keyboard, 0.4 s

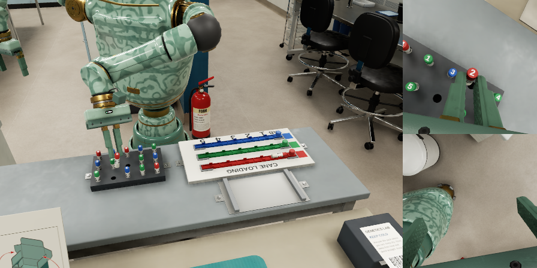R -735 492 1138, 0 100 0, -92 0 40, 110. L -226 509 640, 19 83 -53, -87 -11 -48, 11. Base. Camera 1457, 0 57 82, 100 0 0

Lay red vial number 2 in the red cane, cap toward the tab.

L> d76 r2 w12 i7 q10 j12 x11
